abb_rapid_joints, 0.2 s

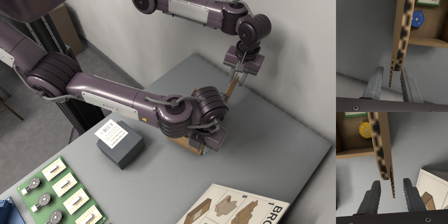R joints 41 -7 -7 50 -39 -91 -39, 619 -83 155, 0 0 -100, 100 -4 0, 36. L joints 37 0 3 58 -27 -94 -65, 626 208 155, 1 0 -100, -100 0 -1, 28. Torso joints 887. Base. Camera 679 -349 749, -28 46 -84, 87 50 -2
T_ROB_R: MoveAbsJ [41.3,-6.8,-6.8,49.7,-39.2,-91.3,-38.8], vmax, fine, tool0;
T_ROB_R: g_MoveTo 35.6;
T_ROB_L: MoveAbsJ [36.6,0.0,3.0,57.9,-27.3,-94.1,-65.5], vmax, fine, tool0;
T_ROB_L: g_MoveTo 27.6;
Set_torso [886.8];
Set_base [0.0,0.0,0.0];

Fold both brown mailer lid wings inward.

T_ROB_R: MoveAbsJ [41.4,-6.8,-6.8,49.7,-39.2,-91.3,-38.8], vmax, fine, tool0;
T_ROB_R: g_MoveTo 0.0;
T_ROB_L: MoveAbsJ [36.6,0.1,3.1,57.8,-27.3,-94.0,-65.5], vmax, fine, tool0;
T_ROB_L: g_MoveTo 0.0;
